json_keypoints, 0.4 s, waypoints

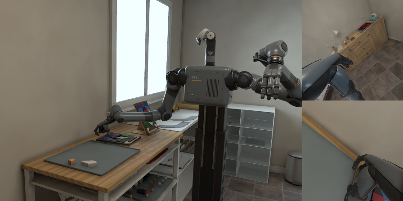R 284 -662 71, -1 0 -100, 1 -100 0, 29, tips 18 15 108, 27 78 109, 6 44 74, -13 40 66. L 479 371 477, 0 0 -100, -100 0 0, 96, tips 17 13 122, 29 -106 123, 6 -107 125, -18 -107 121. Base. Camera 1663 438 603, -87 -46 -15, -47 88 3
{"right": {"points": [284.6, -661.3, 191.2, 283.4, -637.1, 71.2, 284.1, -686.0, 71.3], "thumb": [17.6, 15.2, 107.7], "index": [26.8, 77.7, 109.2], "middle": [5.6, 43.5, 74.4], "ring": [-13.1, 40.3, 66.3]}, "left": {"points": [479.1, 370.6, 596.7, 421.0, 370.5, 476.7, 537.0, 370.5, 476.7], "thumb": [16.9, 12.7, 121.9], "index": [29.1, -106.0, 123.5], "middle": [5.6, -106.9, 124.6], "ring": [-18.0, -107.0, 121.0]}, "base": [0.0, 0.0, 0.000]}

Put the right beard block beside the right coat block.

{"right": {"points": [340.5, -648.1, 193.7, 326.7, -627.2, 73.8, 354.2, -667.9, 73.6], "thumb": [17.6, 14.9, 107.6], "index": [26.7, 77.2, 108.5], "middle": [5.6, 43.5, 74.5], "ring": [-13.1, 40.2, 66.4]}, "left": {"points": [479.5, 370.8, 596.4, 421.5, 370.8, 476.5, 537.5, 370.7, 476.4]}}
